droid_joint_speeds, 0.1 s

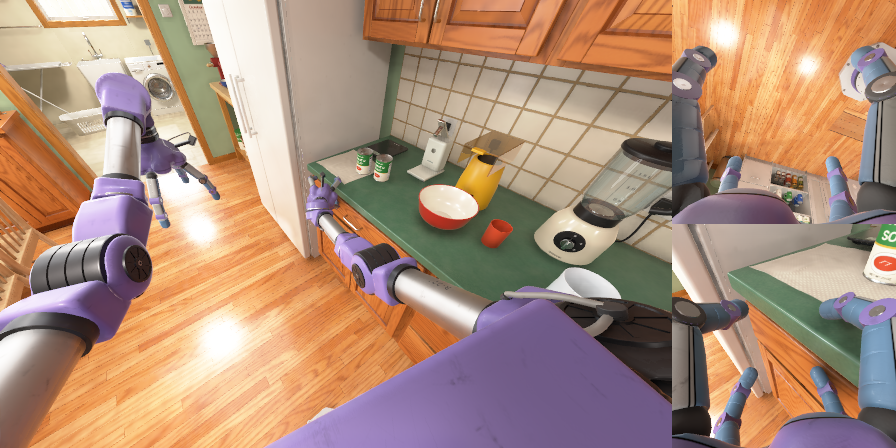R joints 48 -3 29 -72 -33 -128, 944 -335 147, 85 -43 -30, -50 -51 -70, 118, tips 0 -70 179, 69 0 179, 1 68 179, -69 0 179. L joints 74 -6 40 59 -154 149, 778 203 373, -1 7 -100, -17 -98 -7, 195, tips 0 110 179, 110 0 179, 0 -110 179, -110 0 179. Camera 95 -32 791, 66 -28 -70, -39 -92 0

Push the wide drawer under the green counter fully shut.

[0.02, 0.02, -0.05, -0.10, 0.02, 0.09, 0.37, 0.000, 0.000, 0.000, 0.000, 0.000, 0.000, -0.004, 0.013, -0.002, 0.000, 0.000, 0.000, 0.02, 0.00, -0.03, -0.03, 0.03, -0.02, 0.00, 0.000, 0.000, 0.000, 0.000, 0.000, 0.000, 0.000, 0.000, 0.000, 0.000, 0.000, 0.000]
